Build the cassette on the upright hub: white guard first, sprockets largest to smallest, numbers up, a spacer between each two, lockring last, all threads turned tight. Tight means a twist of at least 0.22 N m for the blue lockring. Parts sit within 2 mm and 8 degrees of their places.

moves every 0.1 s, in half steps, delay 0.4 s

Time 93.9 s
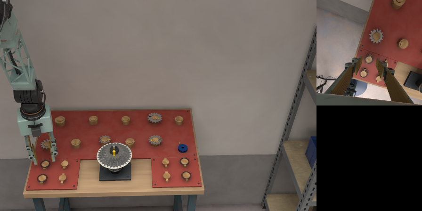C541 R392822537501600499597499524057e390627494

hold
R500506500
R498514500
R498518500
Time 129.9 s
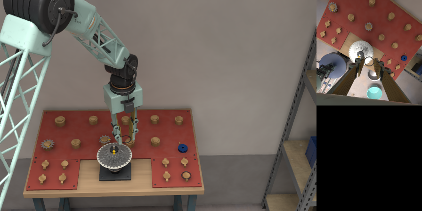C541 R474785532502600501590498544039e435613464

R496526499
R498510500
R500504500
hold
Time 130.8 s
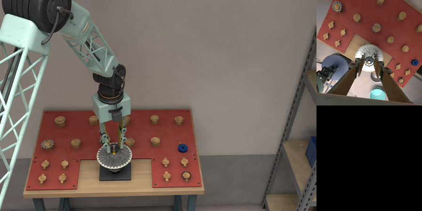C541 R464795531500600500590500544039e433615470

R500508500
R500506500
R500506500
R500508500
hold
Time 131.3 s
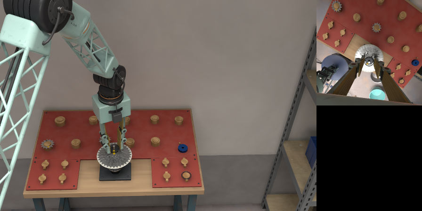C541 R464797531500600500590500544039e433616470

hold
hold
hold
R500500500500500500514
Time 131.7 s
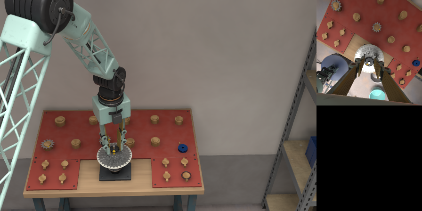C541 R464798531500600500590500544039e433617471

hold
hold
hold
hold
hold
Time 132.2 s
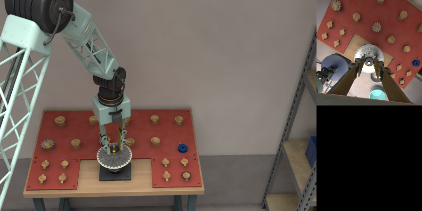C541 R464798531500600500590500544040e433617471

R500494500500500500520
R500482500
R491468504
R478458510
R458464518
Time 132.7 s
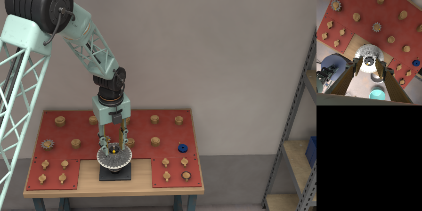C541 R464798531500600500590500544054e433617471

R435480528500498500500
R418502534500494500500
R408516539500494500500
R408526539500494502500
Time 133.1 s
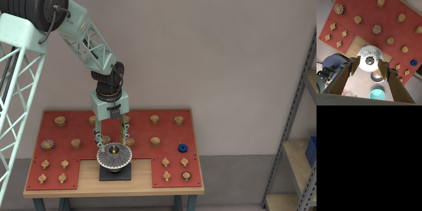C541 R462792532500600500590500544074e430613468

R410534539500492502500
R410536539502492502500
R411536537502492502500
R413538535501492504500
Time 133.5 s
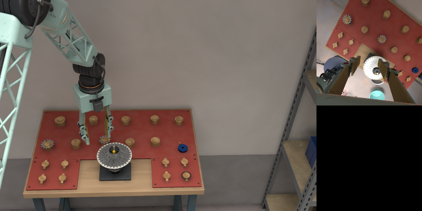C541 R445791539501600500589499546074e419612472

R411538537501494504500
R411538537502494502500
R410538539504492503500
R415542536503492505500
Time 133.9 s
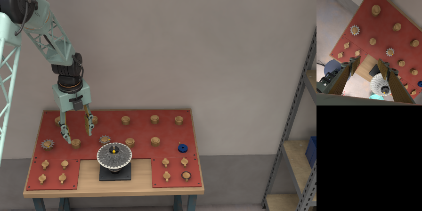C541 R425798548502600499586499552074e409618481

R421544535
R435544530502498502500
R451544521502498502500
R473540511
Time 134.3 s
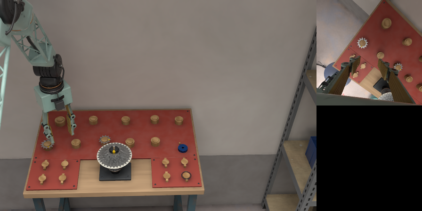C541 R406807556502600499583499556074e397624491

R489532504
R500518500
R502506500
hold
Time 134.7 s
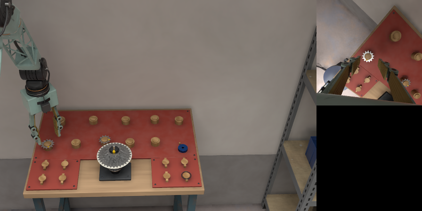C541 R391816563501600499581500558074e388633499

hold
R500506500
R500514500
R500518500
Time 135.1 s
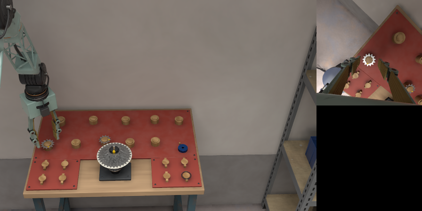C541 R390821563500600500581500558074e388635502

R500516500
R498512500
R500508500
R500502500
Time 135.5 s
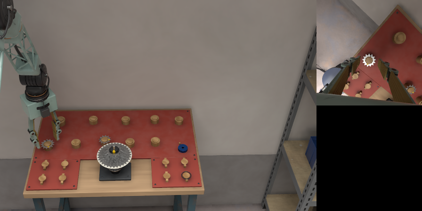C541 R390822563500600500581500558074e388636503

hold
R500500500500498500472
R500500500
R500500500500500500500
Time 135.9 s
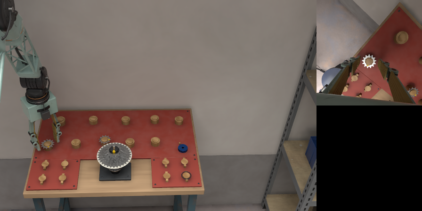C541 R389825563500600500581500558074e388638504

hold
hold
hold
R500498500
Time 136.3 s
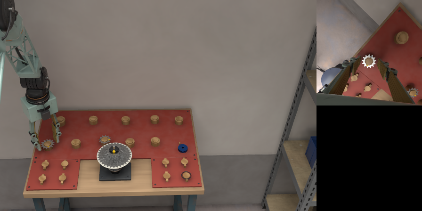C541 R389825563500600500581500559063e388638504

R500488500
R504474499
R520460492
R540452484500502500500
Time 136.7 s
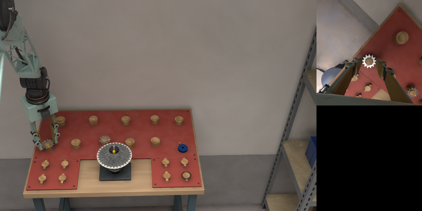C541 R389825563500600500581500559055e388638504

R560448475500506500500
R576448467498510500500
R585452464498512500500
R585456464498514500500
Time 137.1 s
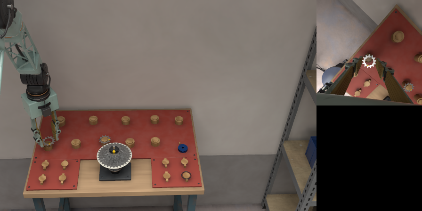C541 R392818562500600500581500559055e389634501

R587458463496514497500
R587456463496514497500
R587456463496514497500
R587456463496514497500
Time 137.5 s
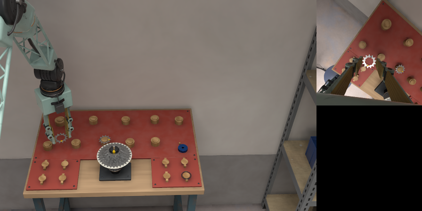C541 R409807555499600501585500552055e400625491

R587458465498514498500
R589460463498514498500
R592466461496514497500
R591472463496514497500
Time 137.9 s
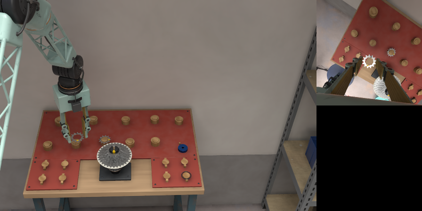C541 R428797546499600501590501543055e411617481

R587486465496512497500
R578502467498508498500
R560522475499504496500
R538536485499502496500
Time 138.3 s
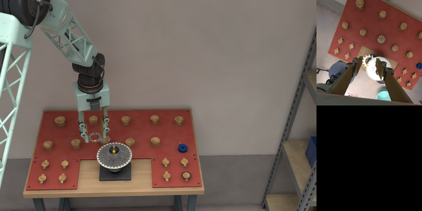C541 R448789538499600501594501533055e421612471

R516536493
R505526497
R500512500
hold
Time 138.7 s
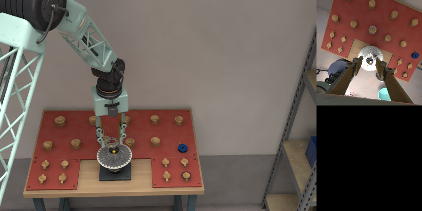C541 R463791532499600501596501528055e430612467

hold
hold
hold
R500502500
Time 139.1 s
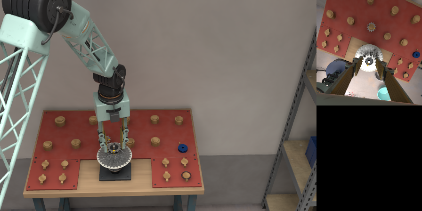C541 R465795531500600500596500528055e433615469

R500504500
R500508500
R500508500
R500508500
R500506500
R500506502
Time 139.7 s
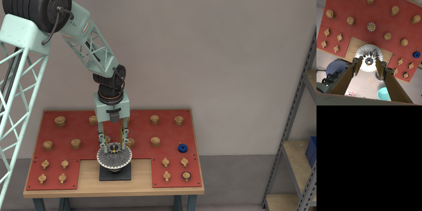C541 R464796531500600500596500528055e433615470

R500504500
hold
hold
hold
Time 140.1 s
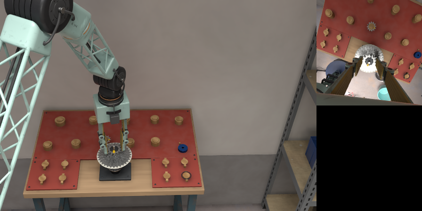C541 R464798531500600500596500528055e433616471

R500500502500500500515
hold
R500500500
hold
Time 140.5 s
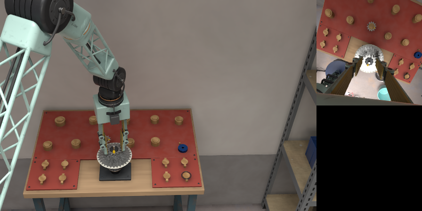C541 R464798531500600500596500528055e433617471

R500498500
R502486500
R506474499500500500487
R519462498
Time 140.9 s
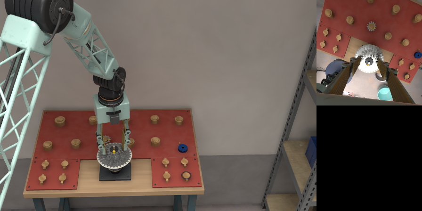C541 R464798531500600500596500528070e433617471

R537458497
R565472493500498500500
R587496491500496500500
R600520492498494500500
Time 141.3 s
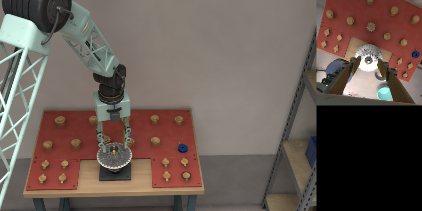C541 R465794531500600500596500528070e433615469

R602532490498492500500
R600540490500492498500
R600546490501492496500
R598548489501492496500
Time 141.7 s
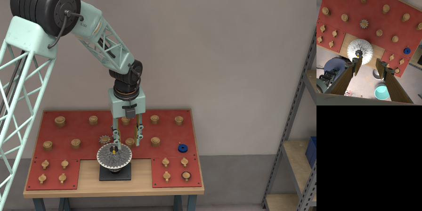C541 R481790530499600500595500530057e439614465

R598548491501492496500
R598548489501492496500
R596550491501492496500
R591552492501492496500
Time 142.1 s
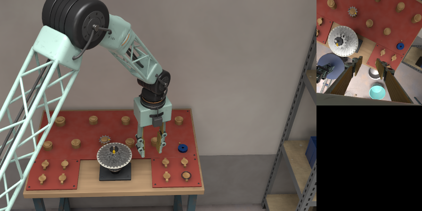C541 R503799527498600500593502536057e454624467

R583554492501494494500
R565552493501496494500
R544550495
R523540499
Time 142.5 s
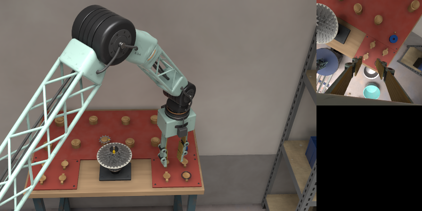C541 R524809525498600499591503541057e470635469

R508528500
R500512502
R498504502
hold
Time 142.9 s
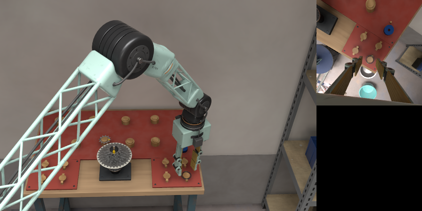C541 R537820524498600499590502544057e481647470

hold
R500508500
R500516500
R500520502
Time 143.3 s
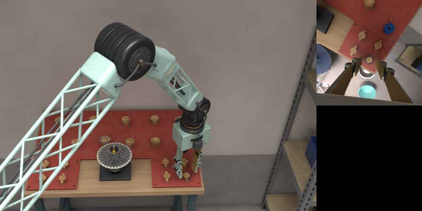C541 R537823524500600500590500544057e482649471

R500518502
R500514500
hold
R500502500
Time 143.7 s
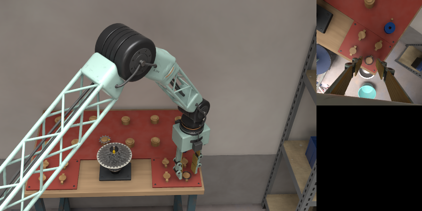C541 R537825524500600499590500544057e482650472

hold
R500500500500500500473
hold
hold
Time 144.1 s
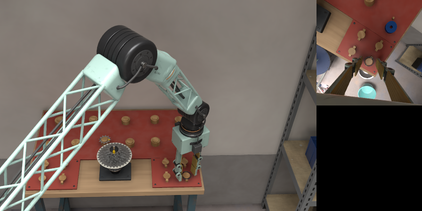C541 R537827524500600500590500544057e483652473

hold
hold
hold
hold
hold
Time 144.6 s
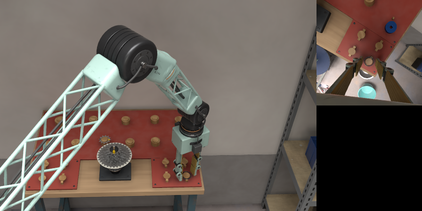C541 R537827524500600500590500544047e483652473

R500494500
R500484500
R490468500
R473452503
R450442504500496500500
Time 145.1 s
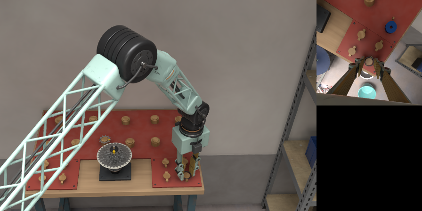C541 R537827524500600500590500544040e483652473

R433438507500494502500
R419440508498492502500
R414444509497490504500
R413446509497488504500
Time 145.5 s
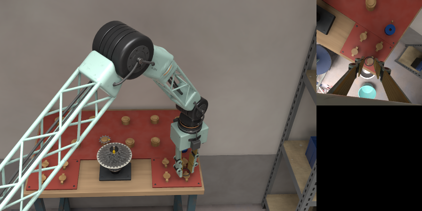C541 R534821524500600500590500544039e480646471

R415446507497488504500
R413446509499490504500
R413446509499490504500
R413448509497488504500
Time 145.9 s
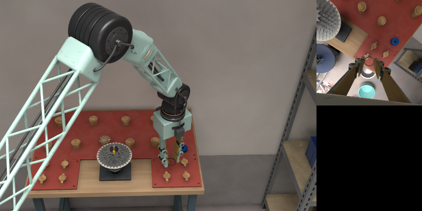C541 R518807526502600501587498549039e466633469

R411450508497488504500
R408458510499490504500
R406466509499490504500
R411484508499492504500
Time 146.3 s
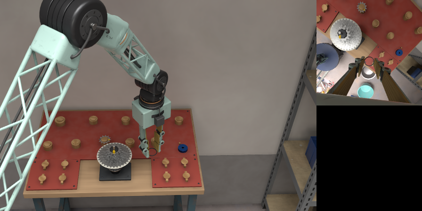C541 R499795528502600501583498556039e451621466

R421506508499494506500
R442528506499496506500
R464542505499498504500
R481544502
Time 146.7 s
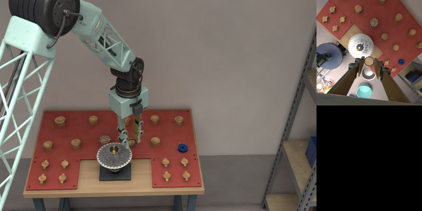C541 R479786530502600501578498563039e437612463

R494534501
R498518500
hold
hold
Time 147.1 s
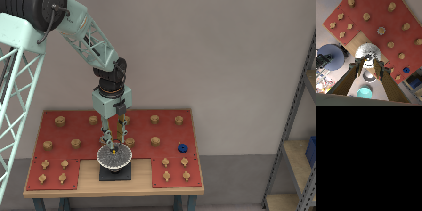C541 R465790531501600500576500565039e431613467

hold
R500502502
hold
R500504500
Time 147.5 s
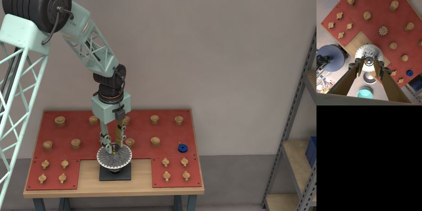C541 R464795531500600500576500565039e433615470

R498506500
R500506500
R500504500
R500502500
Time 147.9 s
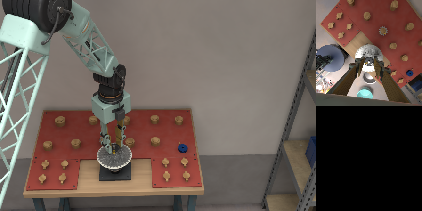C541 R464795531500600500576500565039e433615470

R500504500
hold
hold
hold
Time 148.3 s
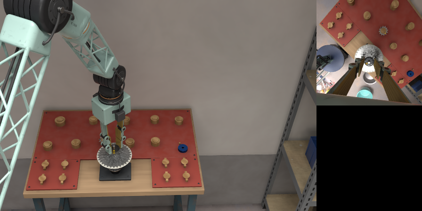C541 R464797531500600500576500565039e433616470

hold
R500500500500500500514
hold
hold
hold
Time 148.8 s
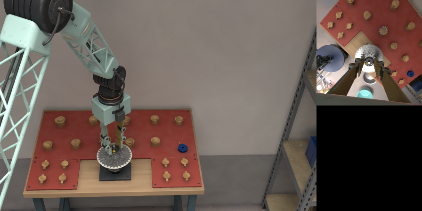C541 R464797531500600500576500565039e433616471

hold
hold
R500494502500500500516
R500482502
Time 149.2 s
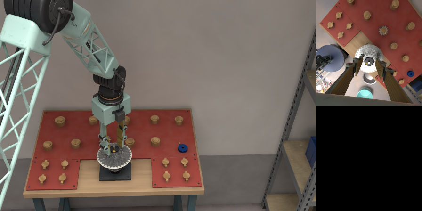C541 R464797531500600500576500565054e433616471

R496470511500498500500
R490460527
R482470547500492500500
R475490571500480500500
R471518584500470500500
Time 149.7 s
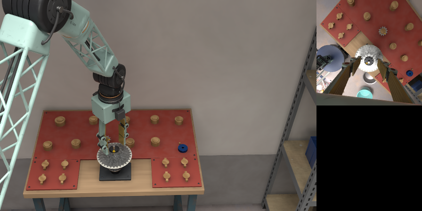C541 R464794532500600500575500566070e433615470

R470542586500466500500
R471560580502464500500
R475570574502464500500
R476574567504466501500
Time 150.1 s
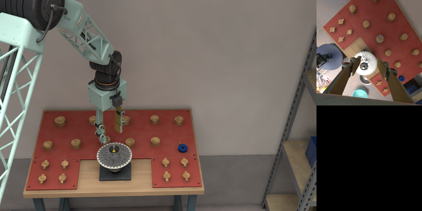C541 R460790544500600500568500573070e428615472

R477576561504468501500
R484570548504476501500
R489562533504486499500
R494548517506494499500
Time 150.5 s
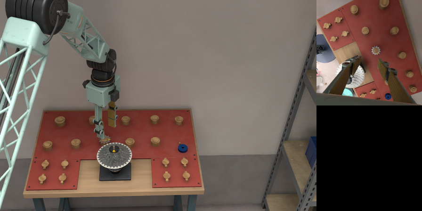C541 R454803561500600498546502589070e427628488

R496536507
R500522500
hold
hold
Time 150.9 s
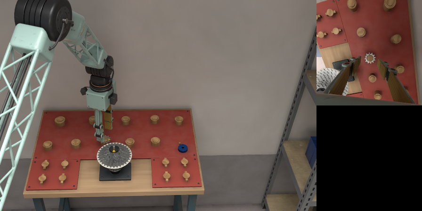C541 R451817571500600498532502595070e426641500

hold
hold
R500506502
R500514502
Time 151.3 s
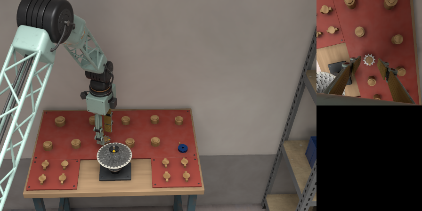C541 R450821571500600500531500595070e427644502

R500518502
R500516500
R500512500
R500508500500498500471
hold
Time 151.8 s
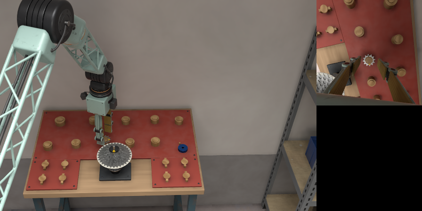C541 R450822571500600500531500595070e427644502

R500500500500500500500
hold
hold
hold
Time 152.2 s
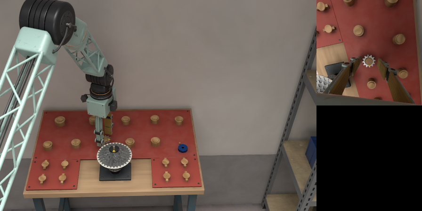C541 R450825571500600500531500595069e428646504

R500498500
R500488500
R501472496500502500500
R505452485500510500500
